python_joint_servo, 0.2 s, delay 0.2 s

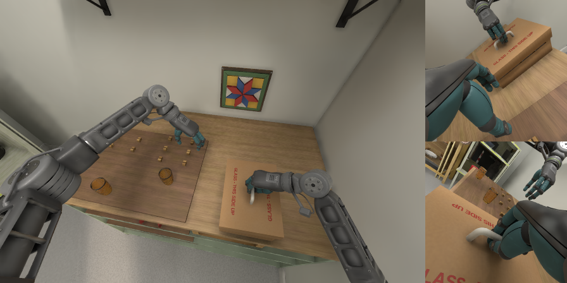R joints 31 28 -31 100 78 -73 -49, 515 -66 988, 8 25 -96, 10 96 26, 0, tips 17 46 122, 24 52 125, 7 48 123, -10 38 58. L joints 75 40 -69 67 108 -82 -68, 615 212 1062, 0 1 -100, 4 100 1, 70, tips 15 -4 124, 24 -89 126, 6 -89 125, -10 -40 66. Torso joints 412. Base. Camera 235 19 1572, 62 16 -76, 24 -97 0
right.servo_j([0.537, 0.494, -0.538, 1.738, 1.354, -1.277, -0.856])
right.gripper.move(0.000)
right.move_thumb(0.017, 0.046, 0.122)
right.move_index(0.024, 0.052, 0.125)
right.move_middle(0.007, 0.048, 0.123)
right.move_ring(-0.010, 0.038, 0.058)
left.servo_j([1.312, 0.690, -1.197, 1.172, 1.891, -1.433, -1.189])
left.gripper.move(0.070)
left.move_thumb(0.015, -0.004, 0.124)
left.move_index(0.024, -0.089, 0.126)
left.move_middle(0.006, -0.089, 0.125)
left.move_ring(-0.010, -0.040, 0.066)
torso.move(0.412)
base.move(0.000, 0.000, 0.000)

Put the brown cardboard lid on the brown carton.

right.servo_j([0.514, 0.491, -0.545, 1.718, 1.349, -1.254, -0.889])
right.move_thumb(0.018, 0.065, 0.112)
right.move_index(0.021, 0.040, 0.120)
right.move_middle(0.005, 0.041, 0.118)
right.move_ring(-0.010, 0.037, 0.058)
left.move_index(0.024, -0.090, 0.125)
left.move_middle(0.006, -0.090, 0.125)
left.move_ring(-0.010, -0.040, 0.065)
